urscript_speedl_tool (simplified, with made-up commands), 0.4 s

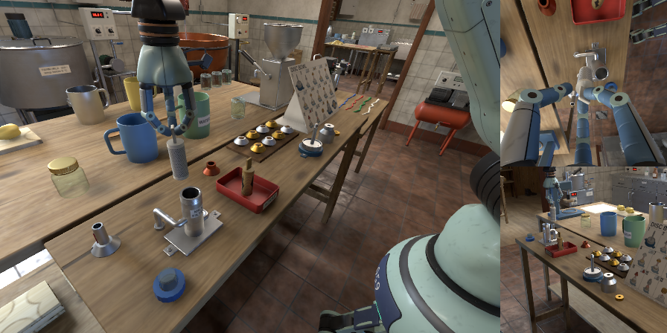R -140 204 420, 0 100 -1, 29 -1 -96, 15, tips 0 -28 146, 9 4 145, -9 4 145. Base. Camera 457, 3 56 83, 100 -6 0

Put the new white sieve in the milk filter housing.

speedl(in_tool([0.040, 0.102, -0.005, 0.00, 0.00, 0.00]), a=5)
rq_move(254)
set_thumb([0.000, 0.000, 0.000])
set_index([0.000, 0.000, 0.000])
set_middle([0.000, 0.000, 0.000])
set_base([0.000, 0.000, 0.000])
